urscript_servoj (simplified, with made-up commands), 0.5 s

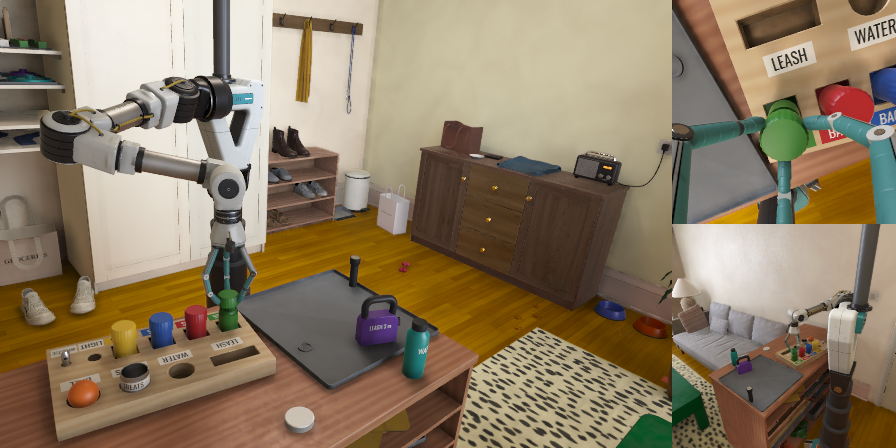R joints 64 76 -84 128 72 -78 -150, 420 -355 125, 0 0 -100, -92 -40 0, 45, tips 0 -29 199, 25 15 199, -25 15 199. Torso joints 441. Base. Camera 1262 -1061 738, -56 75 -35, 78 62 8
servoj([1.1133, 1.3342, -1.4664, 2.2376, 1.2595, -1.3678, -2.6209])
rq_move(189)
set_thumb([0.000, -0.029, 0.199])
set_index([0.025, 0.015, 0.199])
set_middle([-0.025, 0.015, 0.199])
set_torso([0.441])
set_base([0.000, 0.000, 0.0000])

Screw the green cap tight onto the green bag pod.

servoj([1.1295, 1.3241, -1.5230, 2.2208, 1.2360, -1.3331, -2.6156])
rq_move(211)
set_thumb([0.000, -0.014, 0.195])
set_index([0.003, 0.001, 0.193])
set_middle([-0.003, 0.003, 0.192])
set_base([0.000, 0.000, 0.0001])
